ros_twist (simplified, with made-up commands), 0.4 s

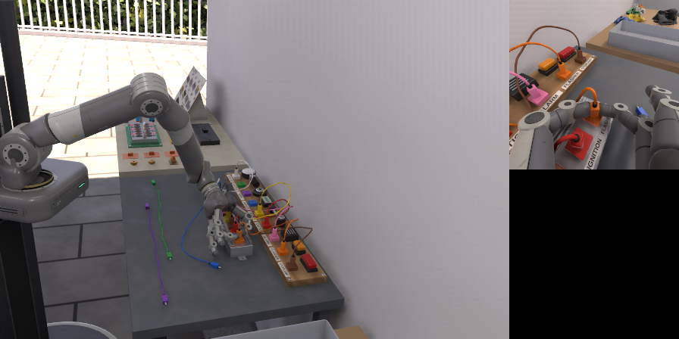R 664 176 65, 68 -52 -51, -61 -79 0, 7, tips 0 -16 157, 30 96 175, 0 14 160, -30 96 176. Base. Camera 910 -1108 863, -15 91 -39, 98 19 6

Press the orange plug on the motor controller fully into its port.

twist: {linear: {x: 0.000, y: 0.000, z: 0.000}, angular: {x: 0.00, y: 0.00, z: 0.00}}
gripper: {position: 0.032}
thumb: {thumb_x: 0.000, thumb_y: -0.069, thumb_z: 0.028}
index: {index_x: 0.000, index_y: 0.056, index_z: -0.040}
middle: {middle_x: 0.000, middle_y: 0.099, middle_z: 0.045}
ring: {ring_x: 0.000, ring_y: 0.056, ring_z: -0.039}
cmd_vel: {linear: {x: 0.000, y: 0.000}, angular: {z: 0.000}}
